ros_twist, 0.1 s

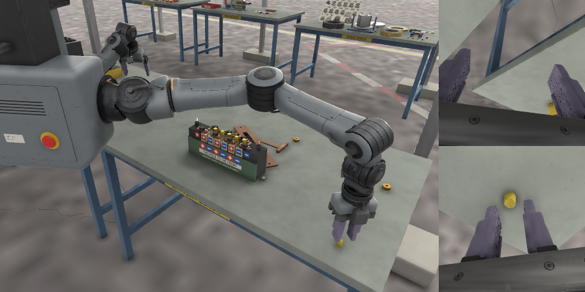R -118 -805 48, 0 0 -100, 21 -98 0, 29. L 674 -11 183, 36 2 -93, -6 100 0, 94. Base. Camera -724 -546 660, 85 9 -52, 11 -99 1

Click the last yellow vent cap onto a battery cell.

right_twist: {linear: {x: 0.011, y: 0.004, z: -0.054}, angular: {x: 0.00, y: 0.00, z: 0.00}}
right_gripper: {position: 0.029}
left_twist: {linear: {x: 0.000, y: 0.000, z: 0.000}, angular: {x: 0.00, y: 0.00, z: 0.00}}
left_gripper: {position: 0.094}
cmd_vel: {linear: {x: 0.000, y: 0.000}, angular: {z: 0.00}}
